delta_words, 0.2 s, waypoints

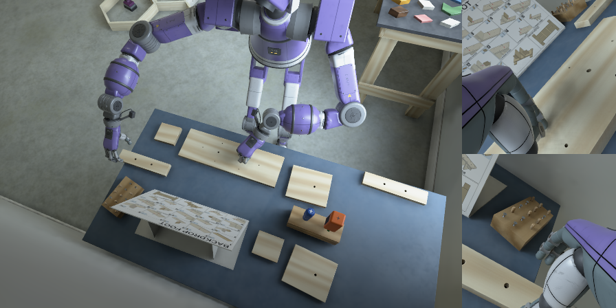R -538 1108 531, 7 100 -2, -36 0 -93, 68, tips 15 5 124, 21 88 126, 4 89 125, -12 89 122. L -38 1162 505, -15 98 -14, 72 21 67, 0, tips 21 -44 81, 17 -48 125, 6 -44 75, -10 -40 66. Base. Camera 1194, -7 91 41, 100 8 0

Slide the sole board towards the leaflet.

R open 1t500500500i500501500m500500500r500500500 L down 5 tipaway 0t500500500i500500500m500500500r500500500 B500500500
